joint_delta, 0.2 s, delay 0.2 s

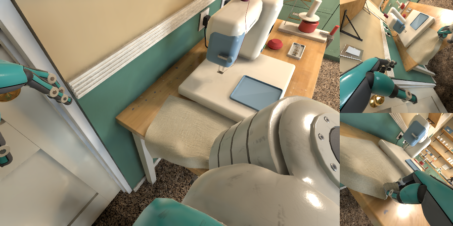R joints -64 -9 13 137 -49 -41 99, 87 -273 817, 30 -17 -94, 24 -94 25, 0, tips 11 24 83, 14 33 83, 1 32 85, -8 28 80, -18 30 72. L joints 92 12 -53 114 87 -91 25, 246 -67 1110, 0 0 -100, -26 97 0, 63, tips 10 8 81, 14 -69 82, 3 -70 83, -8 -70 80, -19 -69 68. Torso joints 373. Head -55 52. Camera 79 -62 1256, 35 -50 -79, -82 -57 0

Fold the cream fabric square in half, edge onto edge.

R542587570543762313468500t500508497i500495498m501496498r500500500l500500500 L501500500499501500500500 E500499
